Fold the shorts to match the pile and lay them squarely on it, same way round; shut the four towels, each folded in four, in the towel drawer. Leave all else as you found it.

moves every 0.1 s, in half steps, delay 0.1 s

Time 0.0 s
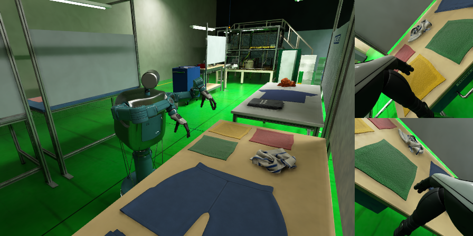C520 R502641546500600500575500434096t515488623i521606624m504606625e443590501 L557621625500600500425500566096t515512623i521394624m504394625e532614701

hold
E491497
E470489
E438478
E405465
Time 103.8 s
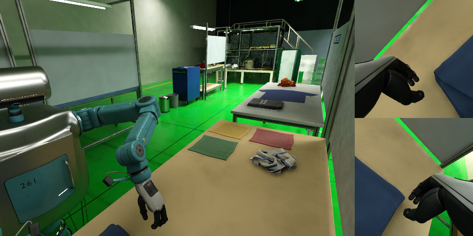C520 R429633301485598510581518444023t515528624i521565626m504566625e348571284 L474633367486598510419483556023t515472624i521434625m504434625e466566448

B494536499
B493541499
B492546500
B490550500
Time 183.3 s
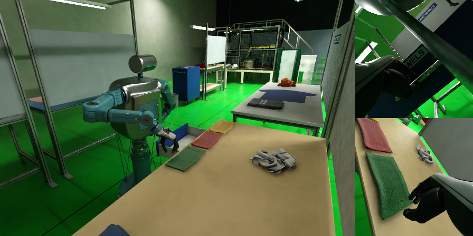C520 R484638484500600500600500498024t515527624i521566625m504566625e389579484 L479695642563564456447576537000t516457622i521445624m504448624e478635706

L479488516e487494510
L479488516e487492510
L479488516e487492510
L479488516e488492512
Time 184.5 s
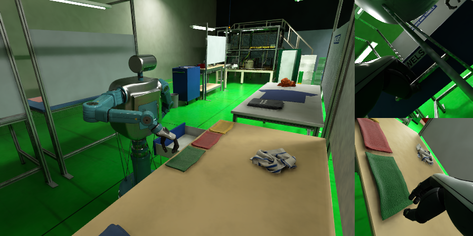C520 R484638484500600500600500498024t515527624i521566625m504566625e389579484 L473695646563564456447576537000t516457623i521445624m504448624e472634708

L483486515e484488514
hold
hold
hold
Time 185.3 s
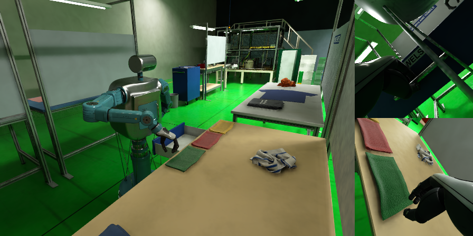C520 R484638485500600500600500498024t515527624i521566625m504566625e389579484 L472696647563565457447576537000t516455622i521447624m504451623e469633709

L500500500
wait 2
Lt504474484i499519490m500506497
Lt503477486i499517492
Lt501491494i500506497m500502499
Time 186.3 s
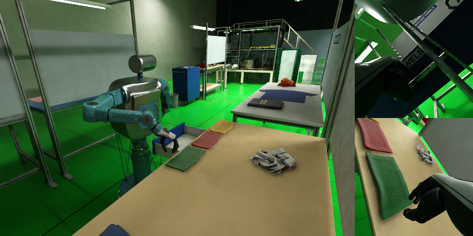C520 R484638485500600500600500498024t515527624i521566625m504566625e389579484 L472696647563565456447576537000t515457620i521443624m503450623e469634709

Lt500506501i500495500m500493500
Lt500512502i500489500m501485501
Lt500516503i500486501m501483502
Lt500514502i500490501
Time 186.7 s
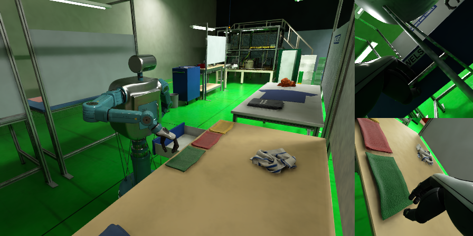C520 R484638485500600500600500498024t515527624i521566625m504566625e389579484 L472696647563565456447576537011t514465621i522437625m503441623e469634709

Lt500508501i499496500
Lm500497501
hold
hold
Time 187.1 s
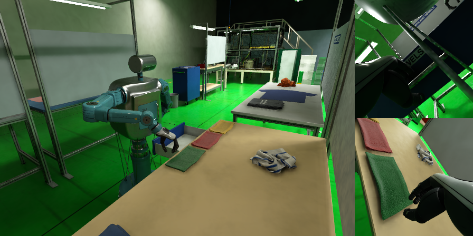C520 R484638485500600500600500498024t515527624i521566625m504566625e389579484 L472696647563565456447576537036t514478623i521427625m504428625e469634709

Lt501500501i500501500
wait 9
L498500501
hold
hold
hold
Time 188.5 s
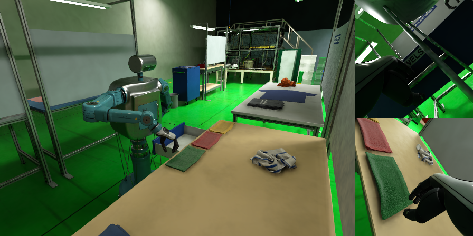C520 R484638485500600500600500498024t515527624i521566625m504566625e389579484 L472696647563565456447576537036t515479624i521428625m504428626e469634709

L484482514t500504500i500496500m500496500
L470464529499502498500t500507500i500493500m500493500
L468460535e490472527
L476462529500502500500e488470527
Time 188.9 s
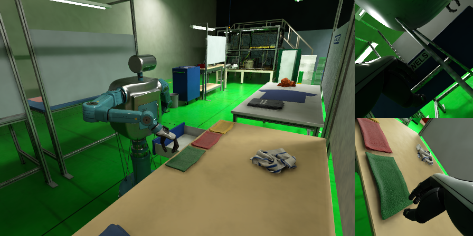C520 R484638485500600500600500498024t515527624i521566625m504566625e389579484 L468691651563564456448577537045t515483624i521423625m504423626e469631711

L490458522501502502500e502466528
L503452521501502502500
R500500500 L514448525501502502500
L521448530502500504500
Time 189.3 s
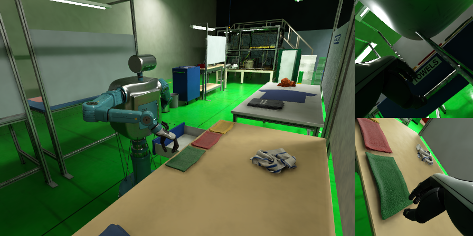C520 R484638485500600500600500498024t515527624i521566625m504566625e389579484 L466681656561565455447576539049t515485624i521421625m504421626e469624717

L527446534
L532446536501500502500
L536444541503500503500
L541444545503500503500
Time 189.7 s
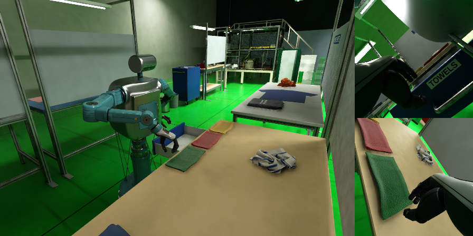C520 R484638485500600500600500498024t515527624i521566625m504566625e389579484 L472670663559568456445574540049t515485624i521421625m504421626e478614722

L545444550502500504500
L551444549502500504500
L567454531504498505500
L582466506505498506500
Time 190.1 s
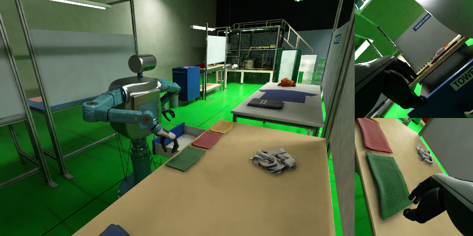C520 R484638485500600500600500498024t515527624i521566625m504566625e389579484 L482658673557571458443571542049t515485624i521421625m504421626e491599724

L590476485505500506500
L590482470504500505500
L587486460504500505500
L586488456
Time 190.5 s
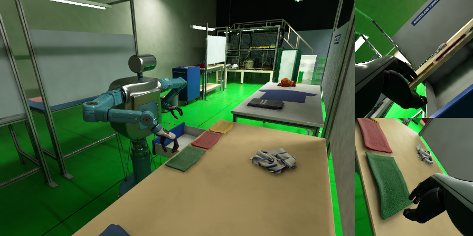C520 R484638485500600500600500498024t515527624i521566625m504566625e389579484 L503653668553575461439566544049t515485624i521421625m504421626e508582717

L584488453503500503500
L582488449504500505500
L580488445503500505500
L578488444503500505500
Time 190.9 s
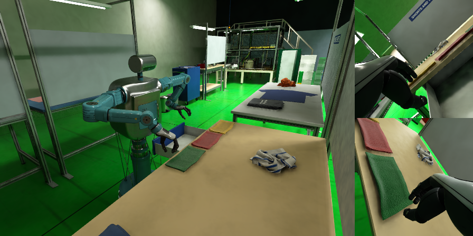C520 R484638485500600500600500498024t515527624i521566625m504566625e389579484 L519652659551578463437563546049t515485624i521421625m504421626e514574713

L574486440507506506500
L568482433510514507500
L561480426510520508500
L553478423510526508500
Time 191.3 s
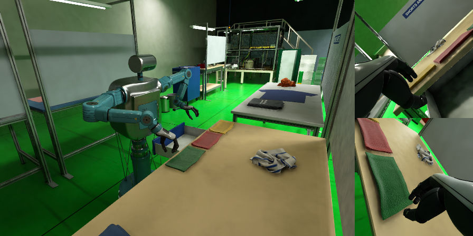C520 R484638485500600500600500498024t515527624i521566625m504566625e389579484 L534649646544582464438557553049t515485624i521421625m504421626e517563708

L546478417512528508500
L539480414512528508500
L533480410512526508500
L531480411513526509500e520490471
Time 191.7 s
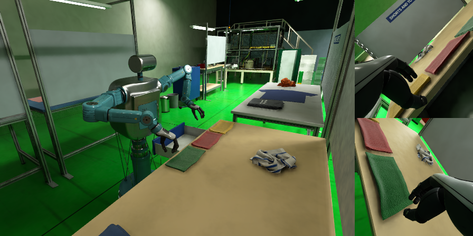C520 R484638485500600500600500498024t515527624i521566625m504566625e389579484 L543644628532588464446548569049t515485624i521421625m504421626e518556704

L528482408511528510500e531486453
L524484408511530510500e536482435
L519486412513532509500e533484434
L515490418513532509500
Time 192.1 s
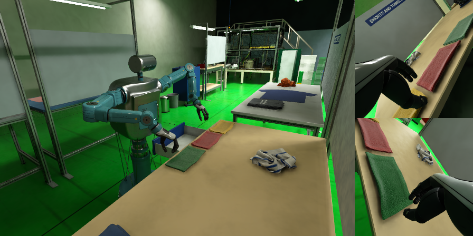C520 R484638485500600500600500498024t515527624i521566625m504566625e389579484 L548641609518593467459537583049t515485624i521421625m504421626e523552695

L510494431513532505500
L507498439512532501500
L505500445511532499500
L506500447511534499500
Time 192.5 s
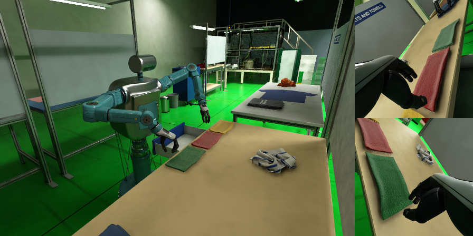C520 R484638485500600500600500498024t515527624i521566625m504566625e389579484 L550640593507596474482526595049t515485624i521421625m504421626e531554682

L505500449512534497500
L504500452512532497500
L502500453510532498500
L501500455511532499500
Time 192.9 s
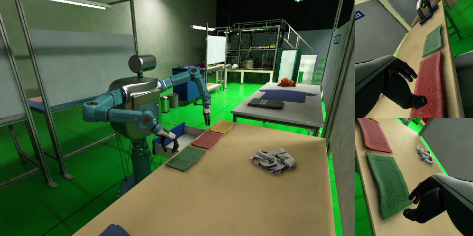C520 R484638485500600500600500498024t515527624i521566625m504566625e389579484 L550640584504598481503519598049t515485624i521421625m504421626e534561678

L499502461511530499500
L496502462508528498500
L496502467508528498500e508506450
L496502471508526498500e506502447
